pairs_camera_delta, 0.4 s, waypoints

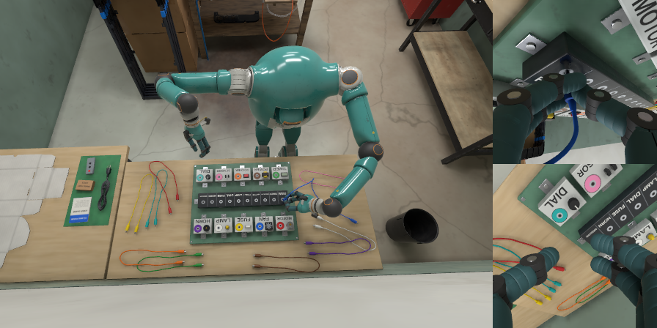R -201 -56 994, 2 66 75, 79 45 -42, 28, tips 0 -23 145, 12 22 146, -12 22 146. L 188 171 1073, -58 2 81, -62 64 -46, 0, tips 0 6 143, 12 2 143, -12 -14 147. Base. Camera 1951, -1 -38 -93

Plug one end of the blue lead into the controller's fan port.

R: position x=+0 y=+0 z=+0 grip=+1 thumb thumb_x=+0 thumb_y=-1 thumb_z=+0 index index_x=+0 index_y=+0 index_z=+0 middle middle_x=+0 middle_y=+0 middle_z=+0 | L: position x=+0 y=-4 z=-8 rotation rx=-0.1 ry=+0.3 rz=-0.2 thumb thumb_x=+0 thumb_y=-19 thumb_z=-11 index index_x=+0 index_y=+9 index_z=-5 middle middle_x=+0 middle_y=+21 middle_z=-9
